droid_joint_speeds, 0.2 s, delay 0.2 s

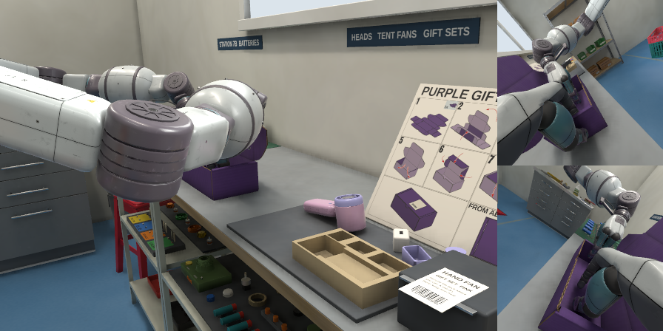R joints 95 39 -72 91 101 -60 -48, 735 -36 26, 1 10 -100, 2 99 10, 9, tips 20 37 153, 23 79 155, 8 55 93. L joints 98 46 -76 90 115 -58 -62, 739 108 45, 2 -19 -98, 2 98 -19, 0, tips 23 -42 152, 25 -66 153, 9 -57 76. Torso joints 392. Base. Camera 283 -1086 368, 44 86 -26, 88 -47 -6

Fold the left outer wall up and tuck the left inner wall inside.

[0.00, 0.00, 0.00, 0.00, 0.00, 0.00, 0.00, 0.90, 0.008, 0.003, 0.003, 0.000, 0.000, 0.000, 0.000, 0.000, 0.000, 0.00, 0.00, 0.00, 0.00, 0.00, 0.00, 0.00, 1.00, -0.002, 0.023, 0.008, -0.003, -0.020, 0.008, 0.000, 0.000, 0.000, -0.001, 0.000, 0.000, 0.00]
